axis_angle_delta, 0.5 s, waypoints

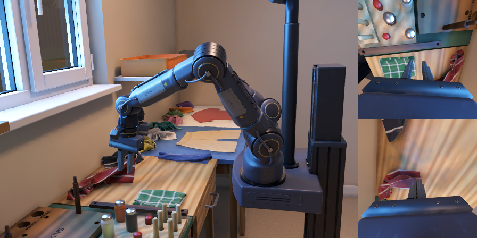R 602 28 892, 16 4 -99, -90 -40 -16, 1. L 517 305 922, 14 0 -99, 98 -17 13, 24. Base. Camera 41 1355 1353, 25 -94 -23, -97 -25 -4

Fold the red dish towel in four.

right position: -2.1 -2.9 0.5; rotation: -0.07 0.20 -0.98 8.7; gripper: 0.0
left position: 0.0 0.0 0.0
base: 0.0 0.0 0.0
